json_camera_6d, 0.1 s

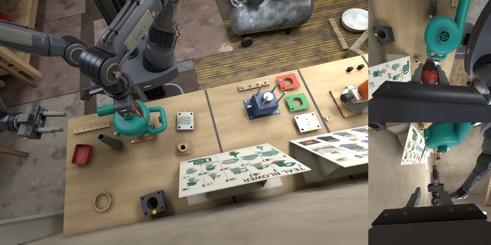R -429 -2 640, 100 -2 -3, 0 -94 35, 45. L -163 -48 621, 10 35 93, -18 -92 36, 32. Base. Camera 888, -10 -34 -93
{"right": {"position": [-0.429, -0.002, 0.640], "rotation": [0.036, 0.351, 0.936, -0.005, -0.936, 0.352], "gripper": 0.045}, "left": {"position": [-0.163, -0.048, 0.621], "rotation": [-0.978, 0.208, 0.031, -0.183, -0.915, 0.359], "gripper": 0.032}, "base": [0.000, 0.000, 0.000]}

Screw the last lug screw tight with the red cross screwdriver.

{"right": {"position": [-0.429, -0.002, 0.640], "rotation": [0.036, 0.351, 0.936, -0.005, -0.936, 0.352], "gripper": 0.045}, "left": {"position": [-0.163, -0.049, 0.623], "rotation": [-0.947, -0.255, 0.196, 0.305, -0.906, 0.294], "gripper": 0.022}, "base": [0.000, 0.000, 0.000]}
